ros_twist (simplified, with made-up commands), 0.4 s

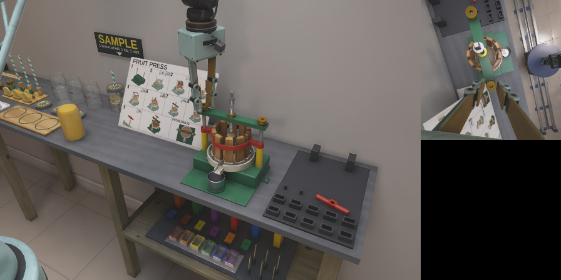R 771 -94 241, 0 0 -100, -92 38 0, 37. Camera -55 -586 737, 72 41 -56, 48 -88 -2

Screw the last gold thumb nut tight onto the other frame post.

twist: {linear: {x: 0.000, y: 0.000, z: 0.000}, angular: {x: 0.00, y: 0.00, z: -0.01}}
gripper: {position: 0.023}
